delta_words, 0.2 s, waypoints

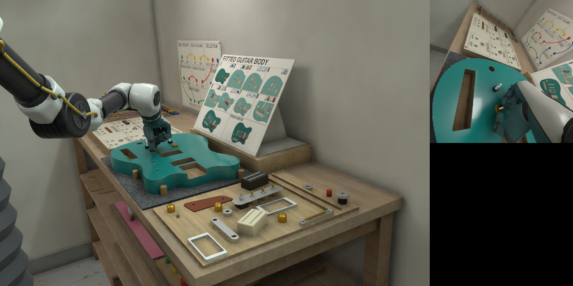R -220 380 1180, 0 100 0, 3 0 100, 8, tips 18 31 106, 18 62 108, 7 45 75, -10 41 67, -21 40 60. Base. Camera 1272, -2 30 95, 100 7 0

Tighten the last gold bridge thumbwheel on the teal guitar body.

R left 2 cw 1 open 3t489499499i510501500m500500500r500500499l499500499 B500500500
